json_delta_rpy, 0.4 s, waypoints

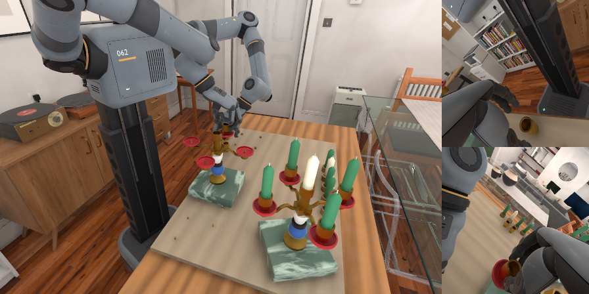R 412 90 215, -1 0 -100, 89 45 -1, 25, tips 17 26 124, 25 68 125, 6 67 124, -13 40 66. L 317 207 90, 1 0 -100, 50 86 1, 61, tips 17 -8 124, 27 -86 124, 6 -86 124, -13 -40 66. Base. Camera 869 -441 567, -57 63 -53, 75 67 -1

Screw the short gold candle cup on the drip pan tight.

{"right": {"position": {"x": 1.5, "y": 0.5, "z": -0.6}, "rotation": {"roll": -0.6, "pitch": -0.4, "yaw": -34.5}, "grip": 0.05, "thumb": {"thumb_x": 2.9, "thumb_y": 25.3, "thumb_z": -9.2}, "index": {"index_x": -1.0, "index_y": -12.4, "index_z": -4.3}, "middle": {"middle_x": 0.0, "middle_y": -9.4, "middle_z": -4.7}, "ring": {"ring_x": 0.0, "ring_y": 0.0, "ring_z": -3.0}}, "left": {"position": {"x": 0.2, "y": 1.0, "z": 0.7}, "thumb": {"thumb_x": 0.1, "thumb_y": 0.5, "thumb_z": 0.0}, "index": {"index_x": 0.0, "index_y": -0.5, "index_z": 0.0}, "middle": {"middle_x": 0.0, "middle_y": -0.4, "middle_z": -0.2}, "ring": {"ring_x": -0.1, "ring_y": 0.0, "ring_z": 0.1}}, "base": {"forward": 0.1, "left": 0.0, "turn_left": -0.1}}
